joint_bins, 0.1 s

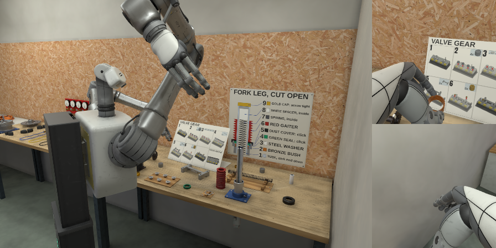R joints 137 14 47 113 -123 -101 11, 193 -423 685, 74 -5 -67, -39 -84 -37, 104, tips 9 -10 133, 25 112 135, 7 113 135, -11 113 131. L joints 76 101 -92 113 -135 41 -55, 584 487 198, 46 -32 -83, -58 -82 0, 19, tips 15 -26 134, 16 -73 135, 7 -48 68, -11 -47 60. Torso joints 694. Base. Camera -209 -1008 741, 51 82 -26, 85 -53 0

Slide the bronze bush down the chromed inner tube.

128 128 128 127 128 128 129 255 128 128 128 128 128 128 128 128 128 128 128 128 143 124 120 127 139 126 115 8 128 128 128 128 128 128 128 128 128 128 128 128 127 128 128 128
